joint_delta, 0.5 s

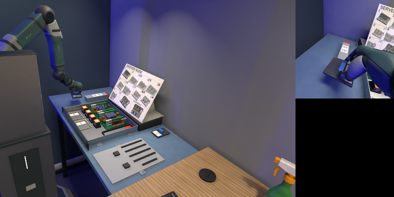R joints 73 42 135 -42 39, 223 -430 941, 42 -11 -90, -23 -97 1, 18, tips 15 24 124, 15 68 125, 7 45 63. Torso joints 766. Base. Camera -1143 97 1548, 68 -62 -40, -64 -76 9

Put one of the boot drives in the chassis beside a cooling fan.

R501499501500500485t502525492i504475491m500500500 B454499519
